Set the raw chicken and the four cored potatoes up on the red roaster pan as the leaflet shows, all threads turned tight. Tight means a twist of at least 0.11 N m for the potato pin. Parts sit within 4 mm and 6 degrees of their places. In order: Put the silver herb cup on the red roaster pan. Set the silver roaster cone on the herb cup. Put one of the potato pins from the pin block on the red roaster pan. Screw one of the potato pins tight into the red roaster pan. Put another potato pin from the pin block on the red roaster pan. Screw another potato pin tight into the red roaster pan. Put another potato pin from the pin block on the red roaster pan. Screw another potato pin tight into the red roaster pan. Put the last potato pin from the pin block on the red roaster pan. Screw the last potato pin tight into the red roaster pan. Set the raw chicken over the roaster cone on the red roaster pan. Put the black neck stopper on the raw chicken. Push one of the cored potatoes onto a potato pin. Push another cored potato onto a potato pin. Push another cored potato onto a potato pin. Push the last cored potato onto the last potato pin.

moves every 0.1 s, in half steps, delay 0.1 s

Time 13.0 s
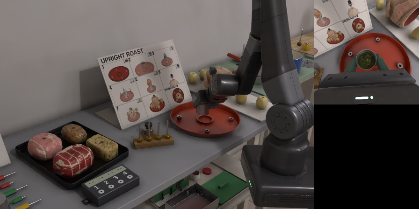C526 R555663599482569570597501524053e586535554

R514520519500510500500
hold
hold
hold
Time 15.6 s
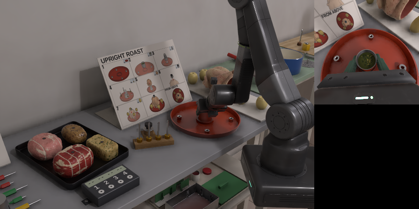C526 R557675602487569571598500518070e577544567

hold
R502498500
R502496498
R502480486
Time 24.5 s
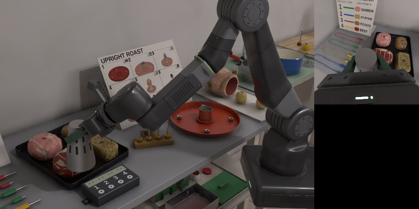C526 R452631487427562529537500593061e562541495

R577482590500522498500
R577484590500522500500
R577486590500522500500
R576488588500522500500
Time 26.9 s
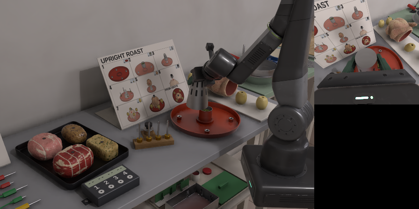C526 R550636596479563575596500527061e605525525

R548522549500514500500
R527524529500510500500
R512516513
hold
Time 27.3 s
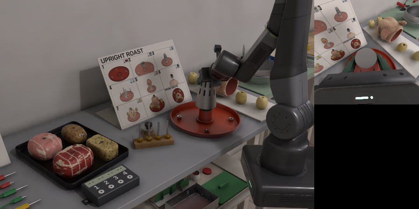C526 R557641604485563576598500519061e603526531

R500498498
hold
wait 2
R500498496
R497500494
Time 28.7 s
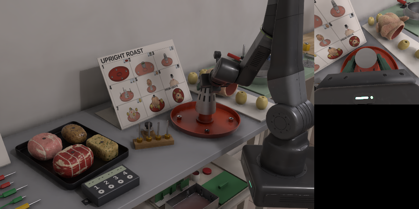C526 R557649603485563576598500519061e595529541

R502536498
R502524498
R500516498
R500514498
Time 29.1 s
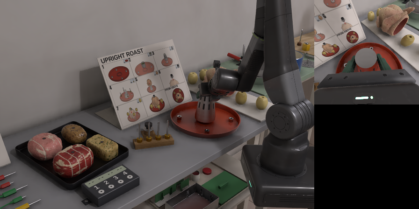C526 R557656603485563576598501519061e590532549

R500512498
R500506498
hold
hold
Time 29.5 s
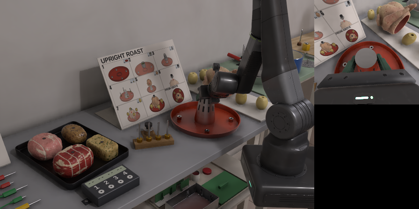C526 R557658603485563576598500519061e588533551

R502500498500502500516
hold
R500500498500500500500
hold
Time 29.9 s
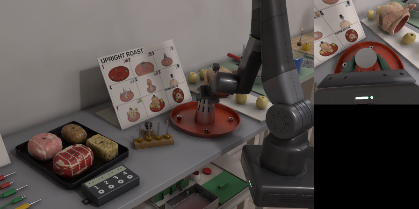C526 R557658603485563577598500519061e588534551

hold
hold
R503488494498504500500
R506468483496508502500
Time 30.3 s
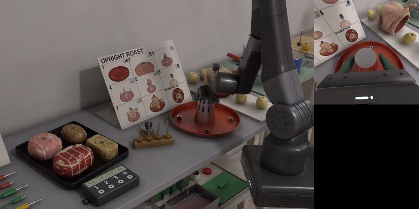C526 R557658603486563576598500518077e589533550

R503460470491516507500
R495470460485526510500
R489480457479532512500
R484488451477536513500
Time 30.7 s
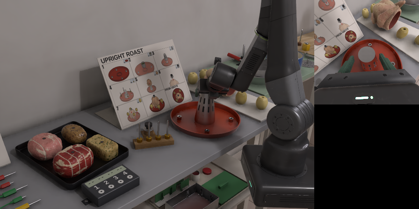C526 R556651596494570571600508501077e593528535

R479498442478540515500
R474508434476542515500
R468512429472548515500
R459512424468554518500
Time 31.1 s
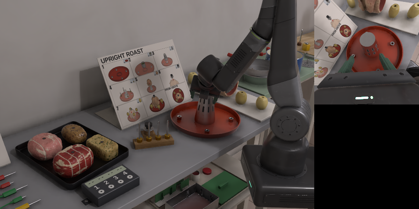C526 R551652583505582557593517468077e591528526

R447512424466556520500
R440510428464556520500
R430510437464556520500
R423510444464558520500
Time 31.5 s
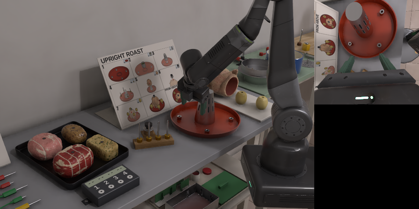C526 R538654567509594531570516430077e585529523

R420508453466556520500
R419506459468554520500
R432504467472546517500
R447504476477534513500
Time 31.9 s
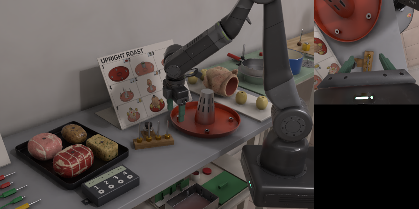C526 R521656557503600506537505407077e577531525

R470502487487522508500
R489500495
hold
hold
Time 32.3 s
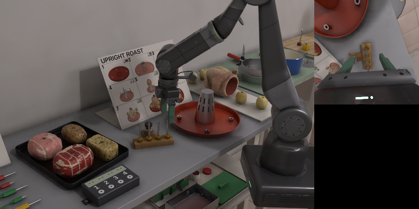C526 R516656556500600500528500404077e575532526

hold
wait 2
R504500502
hold
hold
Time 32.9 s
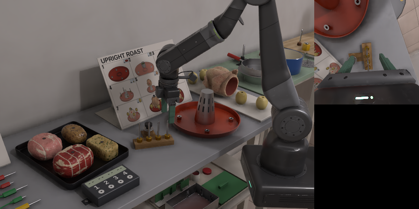C526 R517656556500600500528500404077e575532526

R502498500
hold
R502498500500500500460
R502500500500500500460
R502500500500500500460
hold
R502498498500500500471
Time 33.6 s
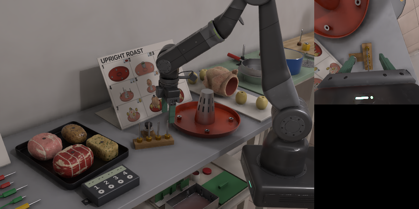C526 R517656556500600500528500404054e575532526

hold
R502504500
R502520500
R502538500
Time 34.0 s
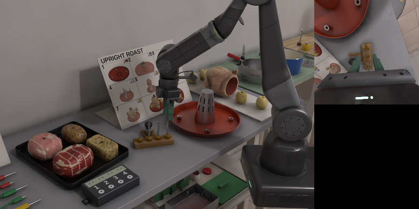C526 R517657556500600500528500404036e574533526

R502552498
R502560500
R502560500
R502556500
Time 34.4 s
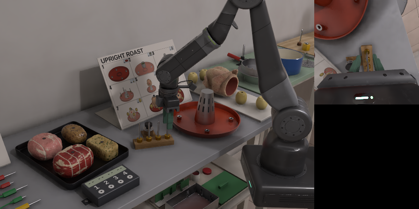C526 R517669556500600500528500404036e565537528

R502544498
R502530498
R502514500
hold
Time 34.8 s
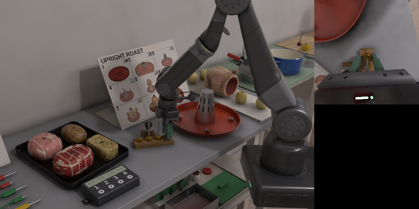C526 R517677556500600500528500404036e559541530

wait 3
R502500498500500500478
hold
hold
R502498500
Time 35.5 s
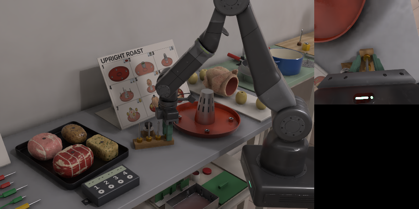C526 R517678556500600500528500404031e559541530

hold
hold
R502490500
R502470500500500502504
R503452512
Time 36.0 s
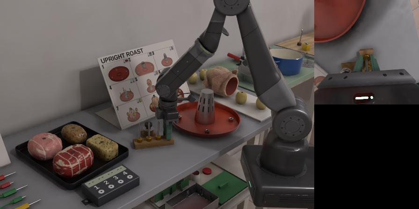C526 R517676556500600500528500404021e561539529

R509452543
R513466575500492500500
R515484595500472498500
R517496601500452498500
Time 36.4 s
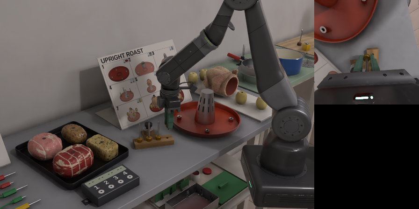C526 R519668567499600500533500406021e566537535

R518502603502442500500
R520502604502440502500
R520500604502440500500
R524502602502442500500
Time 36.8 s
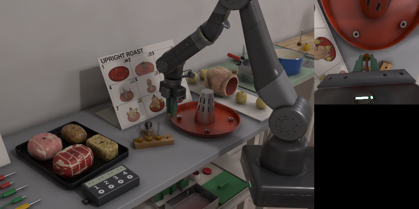C526 R522668590500600499569500427021e566541547

R531502599502442500500
R545500594502440500500
R560500584502440500500
R573500572500442502500
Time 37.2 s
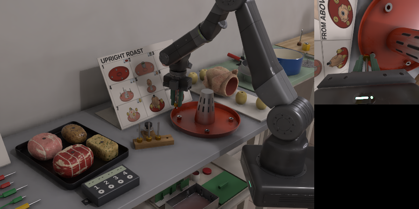C526 R530669611500600500593500463021e568544559

R585500561500442500500
R590500548502440500500
R591500536502440500500
R581504525502444500500
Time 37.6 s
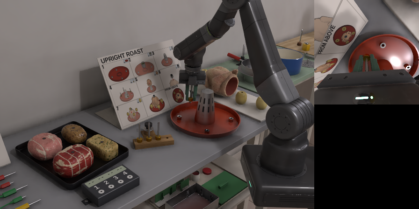C526 R548670623500600500600500506021e576544565

R556514516500450500500
R529518507500460500500
R510512503500478498500
hold
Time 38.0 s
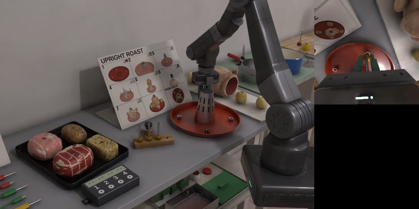C526 R558673627500600500592501539021e579545569

hold
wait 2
R502498496
R500498496
R500498496
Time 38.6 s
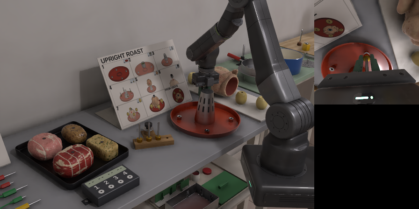C526 R559673626500600499592500539021e579545569

hold
hold
hold
R500502498
R500506498
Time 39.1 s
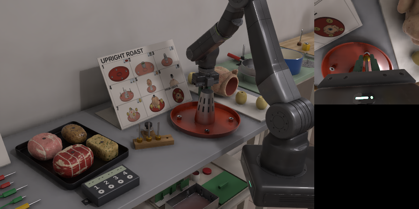C526 R558673626500600500592500539021e579545569

R500510498
R502510500
R502510500
R502510498502500502500
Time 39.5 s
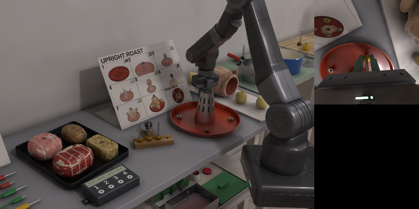C526 R559675626500600499592500539021e578546570

R500512498
R500510500
hold
hold
R498502500500546500500
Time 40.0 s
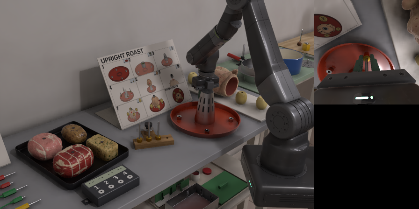C526 R559677626500600500592500539021e577546571

R498502500500594500500
R498502500500612500500
R500502500502614500500
R500502500502616500500
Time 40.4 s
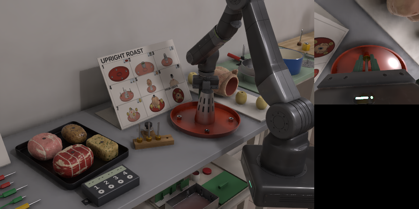C526 R559677626500600499597500477021e577546571

R500502500500616500500
R500502500500614500500
R500502500500614500500
R500502500500616500500
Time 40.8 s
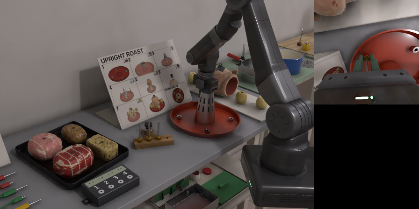C526 R559677626500600500547500412021e577546571

R500502498500616500500
R500502498500614500500
R500502498500614500500
R500502498500614500500
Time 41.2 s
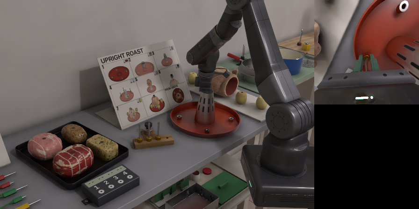C526 R559677626500600500465500406021e577546571

R500502498500616500500
R500502498500616500500
R500502498500614500500
R500502498500614500500
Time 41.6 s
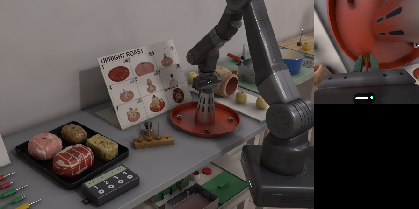C526 R559677626500600500407500464021e577546571

R498502498500616500500
R498502498500616500500
R498502498500614500500
R498502498500614500500
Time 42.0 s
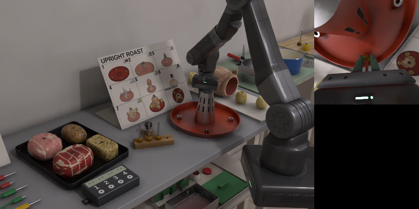C526 R559677626500600500411500545021e577546571

R498502498500614500500
R498502498500614502500
R498502498500616502500
R498502498500616500500
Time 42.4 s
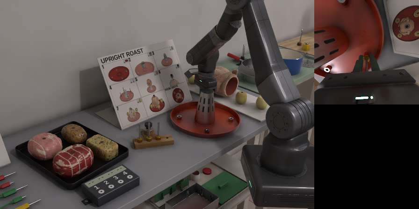C526 R559677626500600500474500597021e577546571

R498502500500614500500
R498502500500614502500
R498502500500608502500
R498502500500568500500
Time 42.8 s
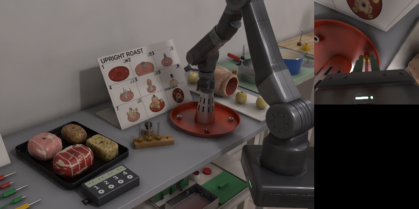C526 R559677626500600500554500584021e577547571

R498502500500526500500
hold
hold
R500498498500500500500
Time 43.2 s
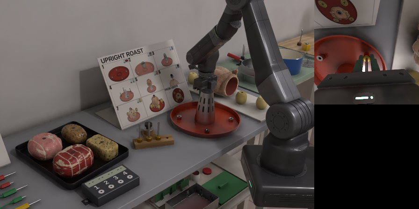C526 R559677626500600499570500571021e577547571

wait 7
R500498498500500500511
hold
hold
hold
